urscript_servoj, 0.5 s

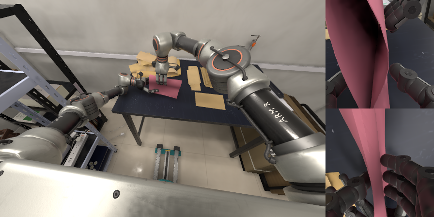R joints 97 -15 -121 25 -60 80 41, 685 83 878, 7 0 -100, -99 8 -7, 9, tips 0 -16 145, 23 10 147, 0 11 147, -23 11 147. L joints 59 25 -80 36 -20 76 150, 693 124 815, -2 -98 -19, -99 5 -14, 24, tips 0 21 145, 23 -89 139, 0 -21 147, -23 -80 145. Torso joints 597. Camera 124 10 1320, 61 8 -79, 13 -99 0
servoj([1.6849, -0.2593, -2.1162, 0.4315, -1.0447, 1.3883, 0.7077]) # right
rq_move(236) # right
set_thumb([0.000, -0.016, 0.145]) # right
set_index([0.023, 0.010, 0.147]) # right
set_middle([0.000, 0.011, 0.147]) # right
set_ring([-0.023, 0.011, 0.147]) # right
servoj([1.0368, 0.4449, -1.3878, 0.6351, -0.3568, 1.3314, 2.6138]) # left
rq_move(206) # left
set_thumb([0.000, 0.021, 0.145]) # left
set_index([0.023, -0.089, 0.139]) # left
set_middle([0.000, -0.021, 0.147]) # left
set_ring([-0.023, -0.080, 0.145]) # left
set_torso([0.597])

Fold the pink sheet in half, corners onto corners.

rq_move(255) # right
set_thumb([0.000, 0.005, 0.134]) # right
set_index([0.023, -0.002, 0.142]) # right
set_middle([0.000, -0.002, 0.142]) # right
set_ring([-0.023, -0.001, 0.142]) # right
rq_move(86) # left
set_thumb([0.000, 0.054, 0.145]) # left
set_index([0.023, -0.102, 0.129]) # left
set_middle([0.000, -0.052, 0.147]) # left
set_ring([-0.023, -0.102, 0.129]) # left
